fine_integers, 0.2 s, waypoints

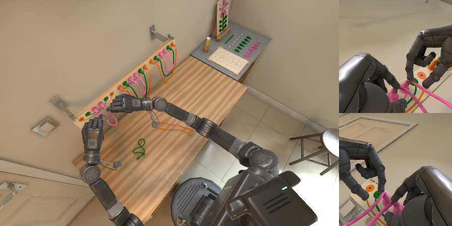R 658 6 454, 71 65 -28, 0 39 92, 8, tips 15 30 125, 15 64 125, 7 44 73, -10 40 64, -22 40 58. L 657 66 454, 71 -65 -28, 0 39 -92, 8, tips 16 -30 124, 15 -63 125, 6 -43 72, -10 -40 64, -22 -40 57. Base. Camera 208 109 1100, 32 -35 -88, -77 -64 -2
65768,640,45352,5576,20263,13344,849,1461,3016,12450,1530,6377,12515,657,4353,7330,-1011,3996,6417,-2196,3970,5828,65701,6628,45438,-5610,20220,-13381,842,1559,-2994,12402,1543,-6343,12516,605,-4330,7189,-1002,-4028,6435,-2164,-3951,5704,0,0,0

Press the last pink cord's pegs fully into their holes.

66767,694,45352,5534,20221,13361,885,1471,3035,12477,1513,6347,12505,663,4373,7341,-1011,3996,6617,-2173,3961,5870,66827,6529,45438,-5770,20111,-13274,791,1610,-3044,12404,1496,-6237,12538,605,-4330,7389,-1009,-4021,6491,-2158,-3923,5888,2,-8,-2
